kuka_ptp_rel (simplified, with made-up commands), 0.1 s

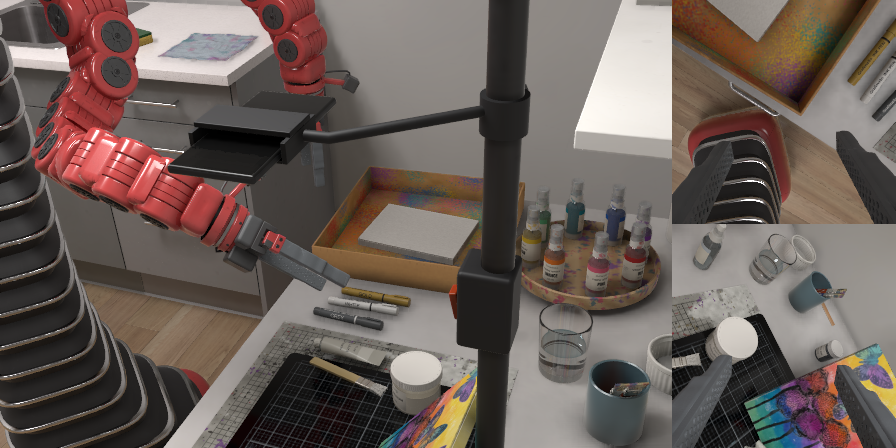R joints 64 9 28 19 93 -24 87, 298 -715 252, 72 -35 -59, 5 -83 55, 80. L joints -61 35 3 -10 -2 -21 -132, 437 -319 208, 0 0 -100, -12 -99 0, 80. Torso joints 818. Camera -5 -1522 849, 32 80 -51, 91 -41 -7

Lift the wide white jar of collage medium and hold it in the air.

R: PTP_REL {A1 0.04, A2 -0.34, A3 -0.55, A4 0.03, A5 1.45, A6 0.78, A7 5.17}
L: PTP_REL {A1 1.11, A2 -0.29, A3 -1.81, A4 0.45, A5 0.90, A6 -0.30, A7 -6.17}
